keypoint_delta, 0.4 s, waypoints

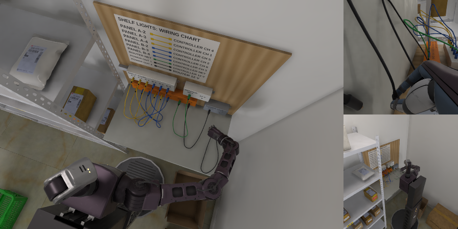R 261 1077 278, 18 73 66, -95 -3 30, 1, tips 11 29 105, 13 49 107, 5 37 57, -8 35 50, -18 34 46. Base. Camera 1977, 1 94 33, 100 -1 0

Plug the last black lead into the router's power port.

R414358563527505478536512476t501508498i501491498m500500500r500500500l500500500
